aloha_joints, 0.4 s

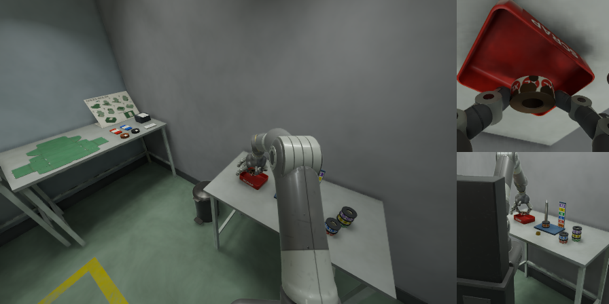R joints -4 40 -1 82 -11 44 -93, 783 38 873, 33 1 -94, 9 100 4, 46, tips 0 -36 176, 30 95 176, 0 33 178, -30 94 176. Torso joints 658. Base. Camera 28 161 1544, 82 4 -57, 4 -100 0
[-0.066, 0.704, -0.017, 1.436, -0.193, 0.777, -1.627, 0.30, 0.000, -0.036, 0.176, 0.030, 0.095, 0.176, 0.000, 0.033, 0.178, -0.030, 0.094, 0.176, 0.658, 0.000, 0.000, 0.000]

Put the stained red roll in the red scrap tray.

[-0.063, 0.746, -0.013, 1.458, -0.178, 0.700, -1.598, 0.21, 0.000, -0.023, 0.172, 0.030, 0.095, 0.176, 0.000, 0.013, 0.172, -0.030, 0.094, 0.176, 0.658, 0.000, 0.000, 0.000]
